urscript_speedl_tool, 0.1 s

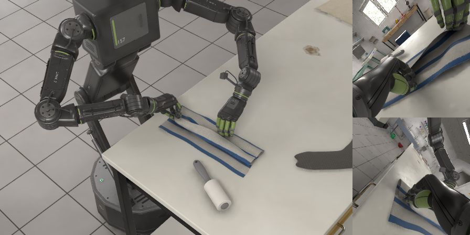R -89 1380 1465, 38 92 9, 64 -33 70, 0, tips 15 41 125, 22 53 126, 4 51 126, -12 47 122, -27 49 109. L 105 1399 1385, -10 98 -18, 64 20 74, 10, tips 15 -34 124, 21 -59 125, 4 -59 125, -13 -60 122, -28 -62 109. Camera 1421, -4 69 72, 100 6 0

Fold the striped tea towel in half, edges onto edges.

speedl(in_tool([0.000, 0.000, 0.000, 0.00, 0.00, 0.00]), a=5) # right
rq_move(255) # right
set_thumb([0.000, 0.000, 0.000]) # right
set_index([0.000, 0.000, 0.000]) # right
set_middle([0.000, 0.000, 0.000]) # right
set_ring([0.000, 0.000, 0.000]) # right
set_little([0.000, 0.000, 0.000]) # right
speedl(in_tool([0.007, 0.002, 0.011, 0.00, 0.00, 0.00]), a=5) # left
rq_move(228) # left
set_thumb([0.000, 0.000, 0.000]) # left
set_index([0.000, 0.000, 0.000]) # left
set_middle([0.000, 0.000, 0.000]) # left
set_ring([0.000, 0.000, 0.000]) # left
set_little([0.000, 0.000, 0.000]) # left
